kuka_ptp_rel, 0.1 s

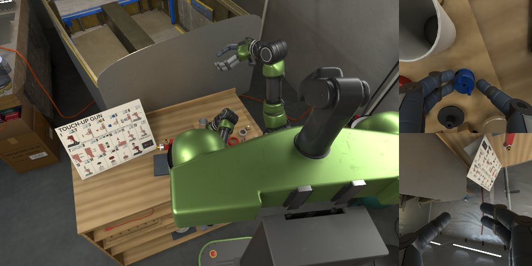R joints -17 44 115 12 -89 -120, 633 79 1430, 25 82 -51, -97 23 -10, 45, tips 0 -32 146, 12 31 146, -12 31 147. L joints -22 22 73 -40 -98 -88, 585 97 912, 0 0 -100, 26 96 0, 33, tips 0 26 145, 12 -25 147, -12 -25 147. Torso joints 736. Base. Camera -227 247 2066, 61 -6 -79, -11 -99 -1

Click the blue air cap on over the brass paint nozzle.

R: GRIP(45.6)
L: GRIP(29.2)
L: SET_thumb({thumb_x 0.0, thumb_y -3.0, thumb_z 0.0})
L: SET_index({index_x 0.0, index_y 4.4, index_z 0.0})
L: SET_middle({middle_x 0.0, middle_y 3.9, middle_z 0.1})
